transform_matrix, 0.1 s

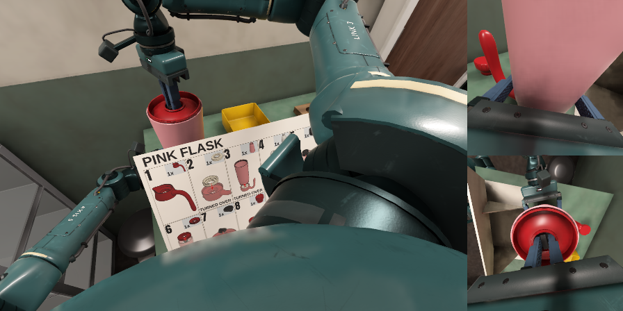R 438 -286 277, -1 0 -100, 99 -14 0, 15. L 437 -286 83, -18 -96 -22, -98 19 -1, 107. Base. Head -51 48. Camera 78 -61 543, 42 -52 -75, -78 -62 0
right matrix: 0.142 0.990 -0.005 0.438 0.990 -0.142 -0.004 -0.286 -0.005 -0.005 -1.000 0.277; gripper: 0.015
left matrix: -0.046 -0.982 -0.182 0.437 -0.211 0.188 -0.959 -0.286 0.976 -0.006 -0.216 0.083; gripper: 0.107
base: 0.000 0.000 0.000
head: -0.897 0.843

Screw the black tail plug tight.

right matrix: 0.143 0.990 -0.003 0.438 0.990 -0.143 -0.004 -0.286 -0.004 -0.003 -1.000 0.277
left matrix: -0.048 -0.982 -0.182 0.437 -0.210 0.188 -0.959 -0.286 0.977 -0.007 -0.215 0.083; gripper: 0.097
